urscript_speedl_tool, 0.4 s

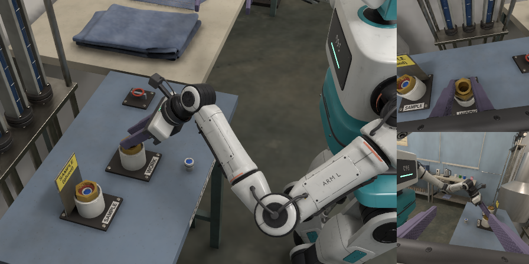R 62 652 1152, -11 20 -97, -99 0 12, 128. L -180 840 833, -68 70 22, 31 0 95, 37. Camera 940, 0 70 71, 100 1 0

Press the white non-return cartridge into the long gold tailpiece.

speedl(in_tool([0.000, 0.000, 0.000, 0.00, 0.00, 0.00]), a=5) # right
rq_move(0) # right
speedl(in_tool([-0.002, 0.000, -0.005, -0.01, 0.00, 0.01]), a=5) # left
rq_move(157) # left
